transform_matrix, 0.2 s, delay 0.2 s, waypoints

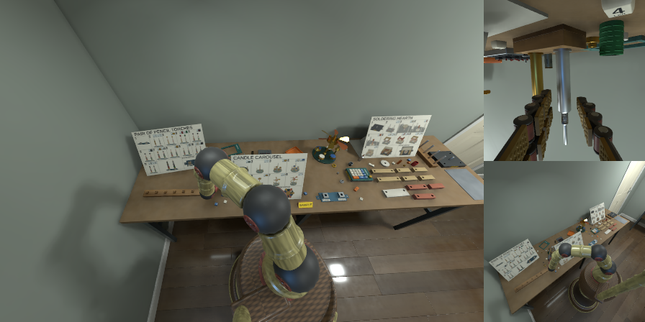R 663 -27 100, 60 -79 -10, 80 60 -1, 35. Base. Camera 49 167 937, 57 -23 -79, -36 -93 0
matrix: -0.065 0.798 0.599 0.663 0.075 0.602 -0.795 -0.027 -0.995 -0.007 -0.099 0.100; gripper: 0.035
base: 0.000 0.000 0.000

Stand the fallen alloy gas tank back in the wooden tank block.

matrix: -0.064 0.798 0.599 0.658 0.076 0.602 -0.795 -0.020 -0.995 -0.005 -0.099 0.102; gripper: 0.040
